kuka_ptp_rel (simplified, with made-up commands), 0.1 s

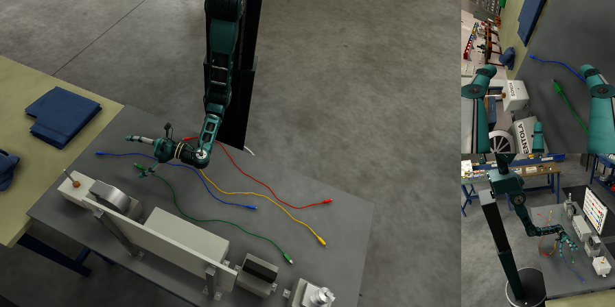R joints 4 5 78 -97 -93 -76, 384 -254 102, -1 -85 -53, 15 52 -84, 148, tips 0 -84 153, 73 42 153, -73 42 153. Torso joints 786. Base. Camera 927 137 1032, -55 -5 -83, -17 98 5

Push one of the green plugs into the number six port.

PTP_REL {A1 -0.06, A2 0.78, A3 -1.70, A4 -0.20, A5 -0.08, A6 -0.11}
GRIP(145.1)
SET_thumb({thumb_x 0.0, thumb_y 6.0, thumb_z 0.0})
SET_index({index_x -5.0, index_y -3.0, index_z 0.0})
SET_middle({middle_x 4.9, middle_y -3.0, middle_z 0.0})
